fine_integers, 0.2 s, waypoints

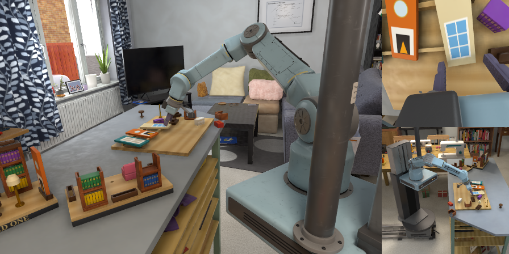R 691 117 57, 28 31 -91, 73 -68 -1, 66. Camera -281 599 393, 80 -50 -32, -54 -84 -4
69061,11691,5670,-26678,-11516,-5859,6603

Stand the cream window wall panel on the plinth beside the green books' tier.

69062,11692,5370,-26680,-11522,-5854,6603
